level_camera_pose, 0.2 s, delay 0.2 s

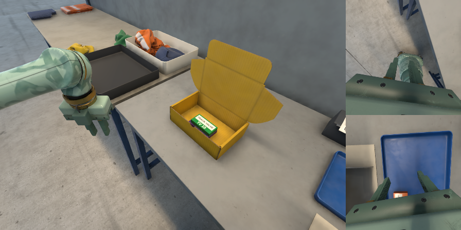R 566 427 93, -21 95 21, 63 -3 78, 73. L -221 378 299, 0 100 0, 100 0 0, 28. Base. Head 0 46. Camera 516, 0 72 70, 100 0 0
R642607273479595521563497578073 L445594325500600500600500500028 B500500500 E500500

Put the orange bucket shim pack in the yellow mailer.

R657607250499600501576500565073
